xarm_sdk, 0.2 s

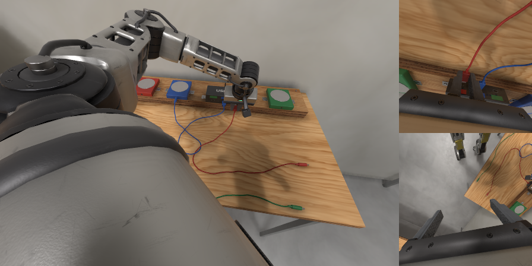R 379 -139 477, 0 0 -100, 0 100 0, 110. L 496 352 69, 27 26 -93, -70 72 0, 16. Base. Head 53 52. Camera 86 60 509, 37 49 -79, 80 -60 0
right.set_servo_cartesian([379.1, -139.4, 477.5, 180.0, 0.0, 180.0])
right.set_gripper_position(850)
left.set_servo_cartesian([496.3, 352.1, 68.8, -179.9, 21.8, -135.7])
left.set_gripper_position(122)
base.move(0.0, 0.0, 0.0)
head.move(52.8, 51.9)

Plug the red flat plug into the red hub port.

right.set_servo_cartesian([378.9, -139.3, 477.5, 180.0, 0.0, 179.9])
left.set_servo_cartesian([504.8, 356.5, 66.5, -179.8, 21.8, -135.7])
left.set_gripper_position(0)
base.move(0.1, 0.1, 0.0)
